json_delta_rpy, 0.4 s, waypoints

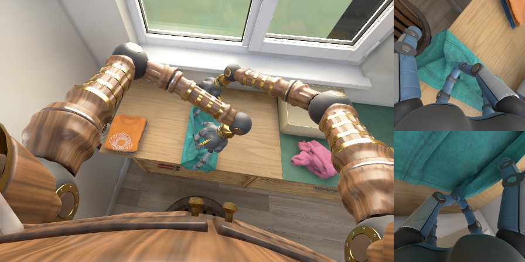R 739 106 889, 0 58 -81, 1 81 58, 0, tips 0 -9 178, 116 0 177, 0 10 181, -116 0 177. L 440 50 925, 1 51 -86, 1 86 51, 0, tips 0 9 181, 116 0 177, 0 -10 179, -115 0 177. Base. Camera 103 10 1710, 46 7 -88, 15 -99 0

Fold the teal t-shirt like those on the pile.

{"right": {"position": {"x": 0.1, "y": -6.6, "z": -10.6}, "rotation": {"roll": 6.2, "pitch": -0.2, "yaw": 0.1}, "thumb": {"thumb_x": 0.0, "thumb_y": 24.2, "thumb_z": -17.2}, "index": {"index_x": 0.1, "index_y": 0.0, "index_z": -0.1}, "middle": {"middle_x": 0.1, "middle_y": -40.1, "middle_z": -32.7}, "ring": {"ring_x": 0.4, "ring_y": 0.0, "ring_z": 0.2}}, "left": {"position": {"x": 0.1, "y": -22.1, "z": -34.4}, "rotation": {"roll": 5.0, "pitch": 0.0, "yaw": 0.1}, "thumb": {"thumb_x": 0.0, "thumb_y": -30.6, "thumb_z": -21.7}, "index": {"index_x": 0.2, "index_y": 0.0, "index_z": -0.4}, "middle": {"middle_x": 0.0, "middle_y": 38.6, "middle_z": -29.8}, "ring": {"ring_x": -0.9, "ring_y": 0.0, "ring_z": -0.1}}}
